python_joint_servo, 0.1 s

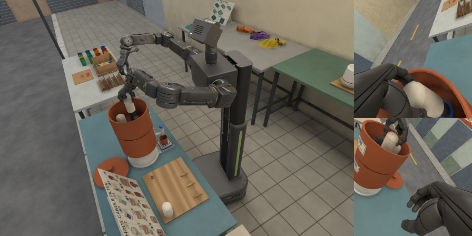R joints 122 72 -109 90 117 -69 -29, 520 -360 1185, 0 0 -100, 71 71 0, 22, tips 13 22 105, 20 57 105, 5 56 105, -8 34 56, -18 33 50. L joints 114 15 -103 92 83 -59 56, 541 -67 1161, 0 0 -100, -88 47 0, 43, tips 12 -11 104, 20 -67 105, 5 -67 105, -8 -36 47, -19 -35 42. Torso joints 781. Base. Camera 456 964 1858, -13 -74 -66, -96 27 -11
right.servo_j([2.133, 1.254, -1.896, 1.570, 2.041, -1.211, -0.505])
right.gripper.move(0.022)
right.move_thumb(0.013, 0.022, 0.105)
right.move_index(0.020, 0.057, 0.105)
right.move_middle(0.005, 0.056, 0.105)
right.move_ring(-0.008, 0.034, 0.056)
right.move_little(-0.018, 0.033, 0.050)
left.servo_j([1.996, 0.260, -1.792, 1.614, 1.450, -1.036, 0.969])
left.gripper.move(0.043)
left.move_thumb(0.012, -0.011, 0.104)
left.move_index(0.020, -0.067, 0.105)
left.move_middle(0.005, -0.067, 0.105)
left.move_ring(-0.008, -0.036, 0.047)
left.move_little(-0.019, -0.035, 0.042)
torso.move(0.781)
base.move(0.000, 0.000, 0.000)

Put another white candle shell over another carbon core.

right.move_thumb(0.013, 0.021, 0.104)
right.move_ring(-0.008, 0.034, 0.055)
right.move_little(-0.018, 0.033, 0.049)
left.servo_j([1.950, 0.262, -1.827, 1.645, 1.375, -0.999, 1.024])
left.gripper.move(0.029)
left.move_thumb(0.013, -0.024, 0.103)
left.move_index(0.020, -0.060, 0.104)
left.move_middle(0.005, -0.061, 0.104)
left.move_ring(-0.008, -0.036, 0.046)
left.move_little(-0.018, -0.035, 0.042)
